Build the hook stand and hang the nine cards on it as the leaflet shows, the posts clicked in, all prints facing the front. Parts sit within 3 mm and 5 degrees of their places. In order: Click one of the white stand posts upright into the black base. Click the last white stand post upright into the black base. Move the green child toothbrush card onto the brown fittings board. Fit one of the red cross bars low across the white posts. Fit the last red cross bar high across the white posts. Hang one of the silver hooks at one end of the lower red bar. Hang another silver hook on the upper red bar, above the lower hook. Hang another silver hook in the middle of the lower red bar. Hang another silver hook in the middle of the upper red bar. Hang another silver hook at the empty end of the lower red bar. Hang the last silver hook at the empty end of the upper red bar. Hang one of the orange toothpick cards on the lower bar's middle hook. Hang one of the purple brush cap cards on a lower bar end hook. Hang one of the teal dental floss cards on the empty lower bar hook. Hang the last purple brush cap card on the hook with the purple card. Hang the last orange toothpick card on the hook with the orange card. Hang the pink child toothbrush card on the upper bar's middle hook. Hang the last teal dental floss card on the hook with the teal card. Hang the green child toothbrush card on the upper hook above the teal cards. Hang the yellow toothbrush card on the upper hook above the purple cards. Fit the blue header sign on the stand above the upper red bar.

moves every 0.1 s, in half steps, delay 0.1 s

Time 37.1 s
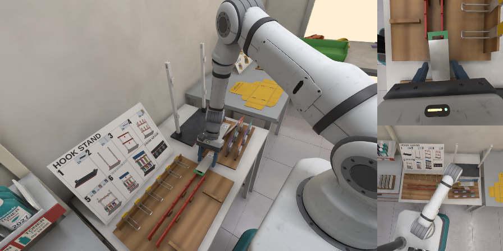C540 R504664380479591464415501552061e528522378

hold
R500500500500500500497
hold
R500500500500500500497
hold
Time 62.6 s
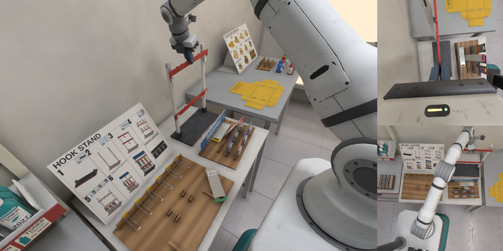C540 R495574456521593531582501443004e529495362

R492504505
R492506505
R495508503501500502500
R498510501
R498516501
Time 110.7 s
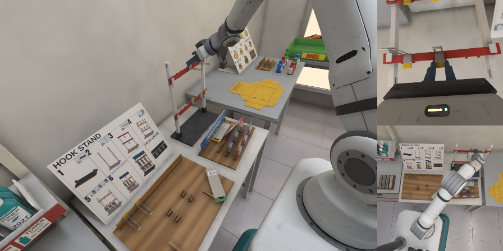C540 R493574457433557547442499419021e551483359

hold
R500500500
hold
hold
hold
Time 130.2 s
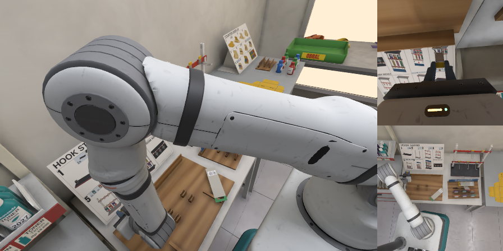C540 R430640324431555547443499418021e478513298

R546430568
R546434575
R547438577
R548440578
R548440578
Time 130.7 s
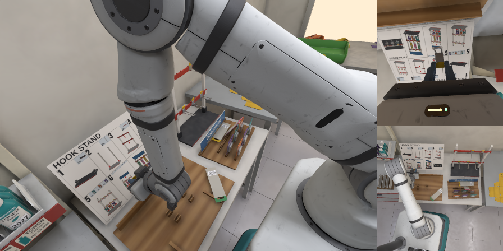C540 R442623341432556547443500418021e489499312

R547442579
R548444581499502498500
R548444581
R551444582
R551446582
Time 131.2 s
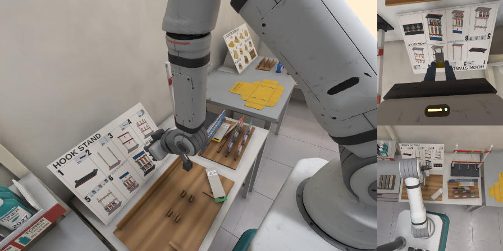C540 R454608363432556548442500418021e509484327

R549448583
R547446584
R547446584
R549446583
R549448583
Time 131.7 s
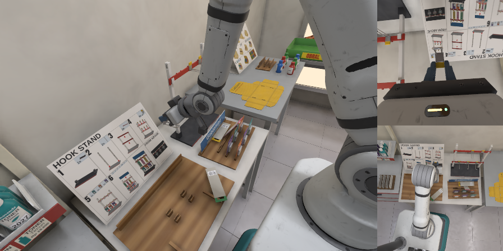C540 R468593385432556548442500418021e530474334

R547448584
R546448585
R546448585
R544448586
R542450587499500498500
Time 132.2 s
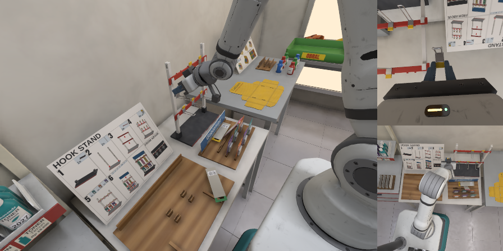C540 R480579408432556548442500418021e545469336

R538450588
R530456583
R517466575
R492486558
R470504541
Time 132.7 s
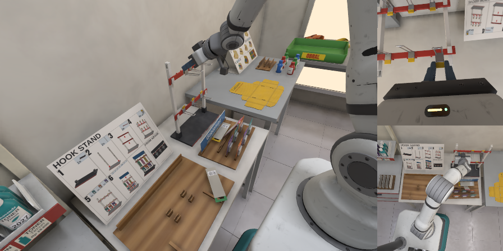C540 R489567431433557547442500418021e552469340

R465510527
R475508516
R488504508501500502500
hold
R499500498
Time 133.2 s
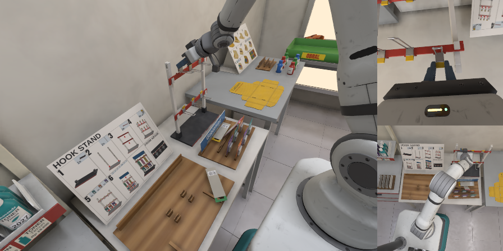C540 R483568438433556548442500418021e548474346

hold
hold
R497502502
R492506505497500499500
R488510508
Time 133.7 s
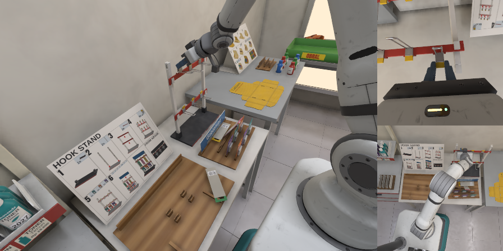C540 R482569438433557547442500418021e548474346

R490510507
R495508503
R498506501
R500510500
R501512502
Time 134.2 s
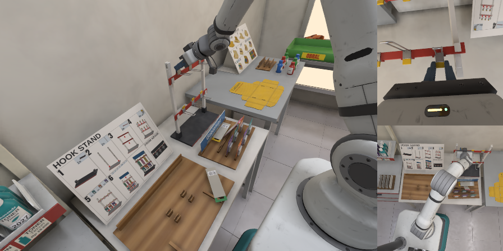C540 R480571439433557547442499418021e546476348

R503512501
R502510499
hold
hold
R500500500
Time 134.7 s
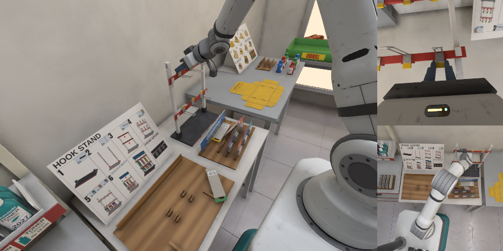C540 R481574439433557547442499418021e546477350

hold
hold
R500502500
R501506502500500500517
hold
hold
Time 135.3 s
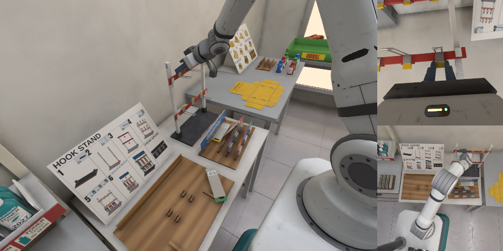C540 R481575439433557547442499418026e546477350

hold
R501500497
hold
hold
hold
R508492495
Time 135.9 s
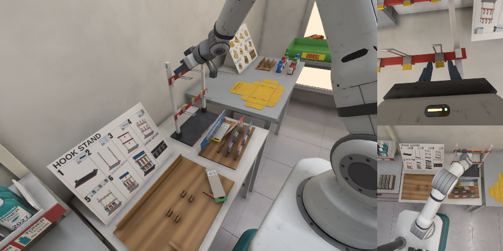C540 R481575439433557547442499418038e546477350

R518486488500500500532
R537484476499500498500
R553492463498498497500
R566512455498498497500
R574538449497498495500
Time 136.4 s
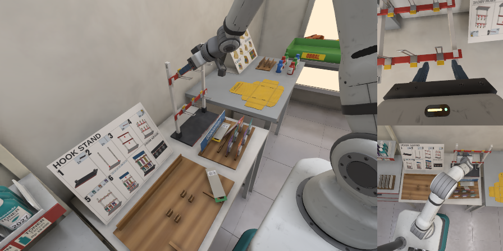C540 R490573433433559546443499418062e550473346

R577556445496498493500
R576562444496498493500
R576564444497498495500
R574566445497500495500
R572568446496500493500
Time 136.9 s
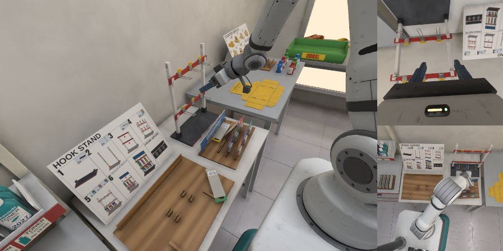C540 R511588418436563543444500417070e558472346

R571570444496498493500
R571570444497498495500
R571570447497498495500
R569570448496498493500
R565572450496498493500
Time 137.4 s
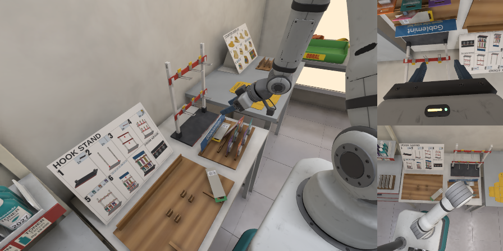C540 R530607404439568541445500416070e566477355

R562574452497498495500
R560576454497498495500
R555578457496498493500
R549580461496498493500
R534578471497500495500
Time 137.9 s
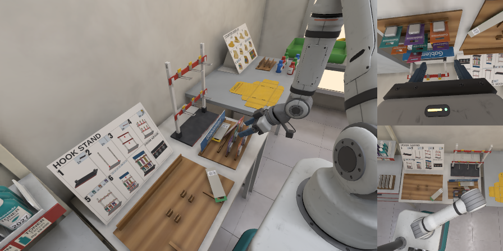C540 R546628392442572537447500415070e580491369

R521574481497500495500
R506556491
R497534499498500497500
R497516502
hold
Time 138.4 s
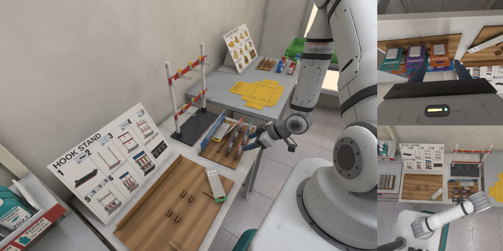C540 R550643389444575535447500415070e585507379

hold
hold
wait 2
R495502503
R488508508500498500500
R480516513
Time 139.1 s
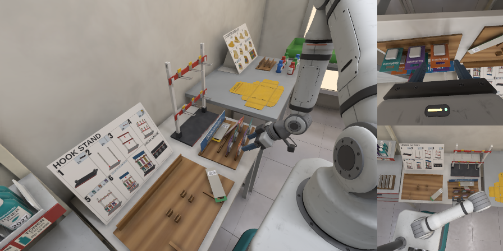C540 R549643389444575535447500415070e585508379

R475520516
R477518515
R485514510
R493506504
hold
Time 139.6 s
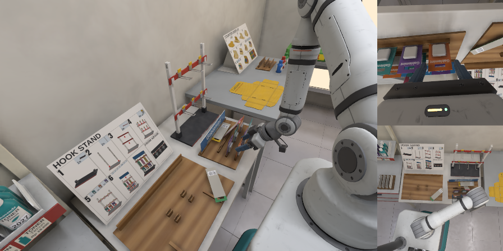C540 R544648393444575535448500415070e578512383

hold
R500500500500500500497
R500500500500500500496
hold
R500500500500500500497
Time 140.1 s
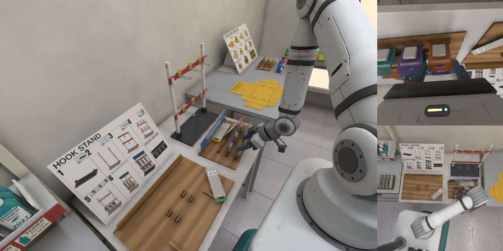C540 R544648393444575535448500415066e578512383

hold
R500500500500500500497
hold
R500498500500500500497
hold
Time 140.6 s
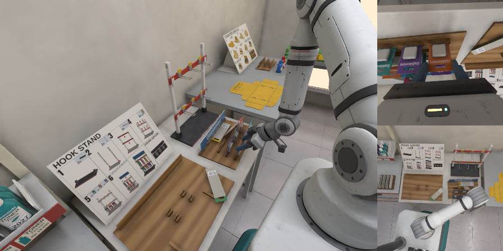C540 R544648393444575535448500415059e578512383

hold
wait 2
R502490499
R502476499
R502454499
R500434500
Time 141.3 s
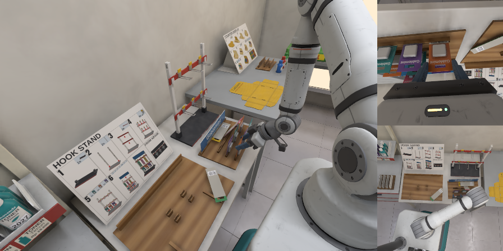C540 R544646393444575535448500415059e578510381

R494414506500502500500
R488404518
R476408537500502500500
R465424556501502502500
R454454575501502502500
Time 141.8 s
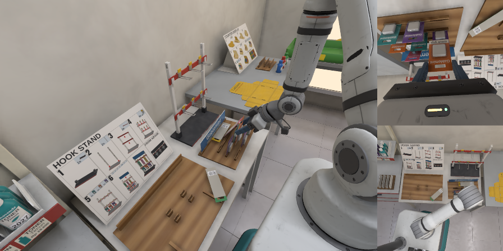C540 R541623396444575536446500416059e574487366

R450482588501502502500
R447508591
R446522590501504502500
R449530586
R451530582
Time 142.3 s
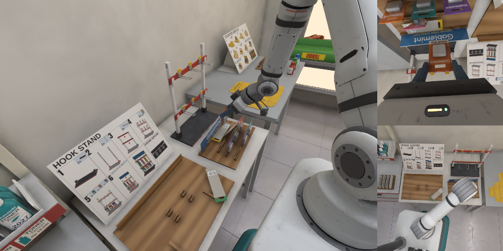C540 R527620419444574537445500417059e563489367

R453532578500502500500
R454530575
R455528567501502502500
R461526557
R472520537503502501500
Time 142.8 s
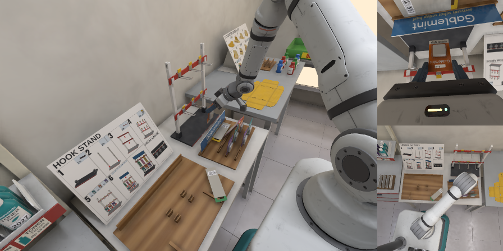C540 R514627440444574538443500418059e555502376

R481512522
R491504508
hold
hold
R496500505
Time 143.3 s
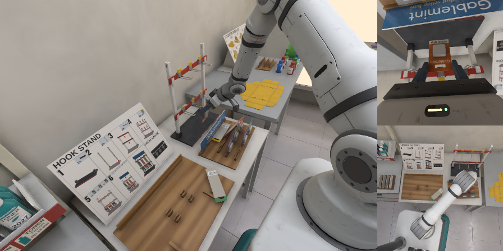C540 R509631445444573539443500418059e552507379

R491500508499502503500
R488500510
R488500510
R488500510
R487502509
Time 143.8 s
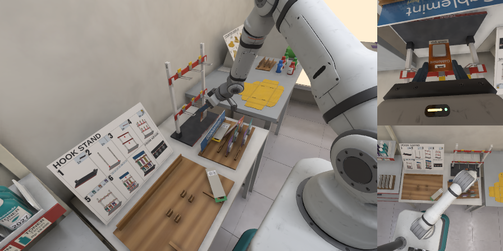C540 R507631447444573540442499419059e551508379

R485504510
R483506511
R481504515
R478502517
R478500517
